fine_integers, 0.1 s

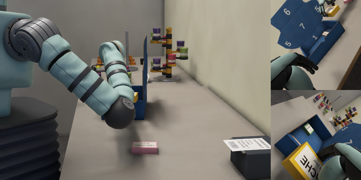R 431 -151 114, 8 -11 -99, 78 63 -1, 54, tips 13 6 105, 18 72 106, 3 73 105. L 428 239 150, 0 0 -100, -62 78 0, 55, tips 12 -5 105, 17 -73 105, 4 -73 105. Base. Camera -391 -1159 464, 64 73 -25, 75 -66 -2
43079,-15087,11424,12997,27209,-991,5407,1266,563,10475,1782,7198,10550,350,7262,10548,42816,23923,15001,10373,-29633,41,5548,1241,-508,10474,1741,-7323,10539,379,-7308,10545,0,0,0

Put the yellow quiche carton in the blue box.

47185,-10038,11636,12346,27482,-788,3928,1343,1140,10473,1765,6743,10546,348,7080,10527,42815,23955,15030,10369,-29634,63,5570,1247,-518,10477,1744,-7302,10540,384,-7246,10556,2,3,3
